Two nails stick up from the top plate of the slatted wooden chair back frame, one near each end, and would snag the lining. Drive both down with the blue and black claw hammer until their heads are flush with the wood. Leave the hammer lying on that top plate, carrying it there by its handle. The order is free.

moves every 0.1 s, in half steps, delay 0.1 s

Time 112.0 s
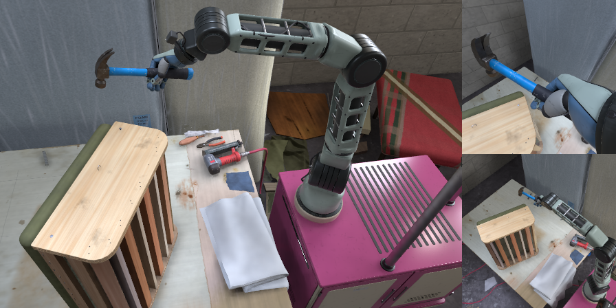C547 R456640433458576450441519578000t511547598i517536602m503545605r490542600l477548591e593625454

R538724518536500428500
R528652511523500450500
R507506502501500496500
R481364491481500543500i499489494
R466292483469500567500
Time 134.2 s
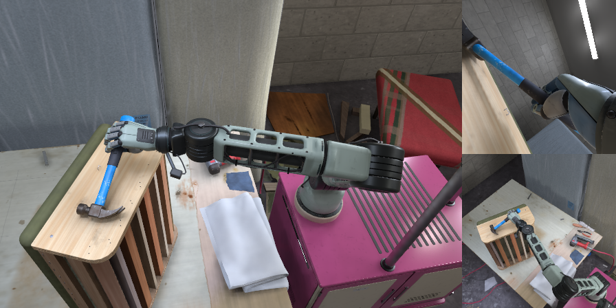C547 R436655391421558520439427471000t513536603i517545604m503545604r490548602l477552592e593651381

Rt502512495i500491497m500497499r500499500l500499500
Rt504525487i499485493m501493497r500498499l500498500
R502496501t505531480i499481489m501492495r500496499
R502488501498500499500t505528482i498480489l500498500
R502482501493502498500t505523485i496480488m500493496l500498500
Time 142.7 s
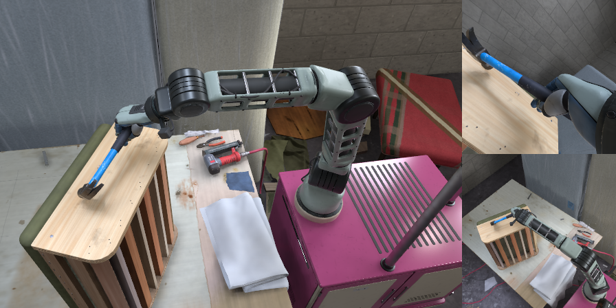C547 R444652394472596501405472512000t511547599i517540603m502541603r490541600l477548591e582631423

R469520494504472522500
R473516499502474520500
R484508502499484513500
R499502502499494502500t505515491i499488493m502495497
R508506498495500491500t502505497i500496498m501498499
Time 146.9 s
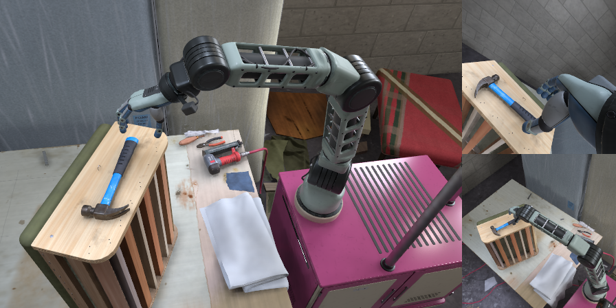C547 R458635388479598493402479500059t512503604i518575605m503575605r489576603l477576591e584629432

R543480492
R516494498
hold
R502498499
hold
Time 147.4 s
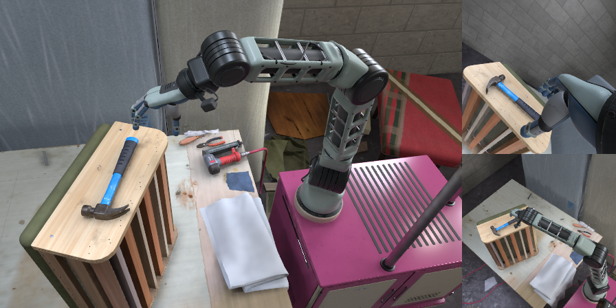C547 R466632387479598493402479500070t512498604i518581605m503581605r489581603l477579590e589627437

hold
hold
hold
hold
hold
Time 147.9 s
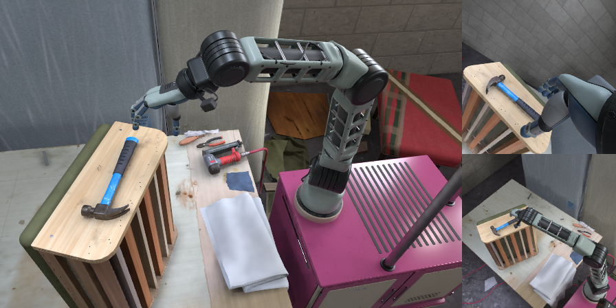C547 R466632387479598493402479500070t512498604i518581605m503581605r489581603l477579590e589627437

done
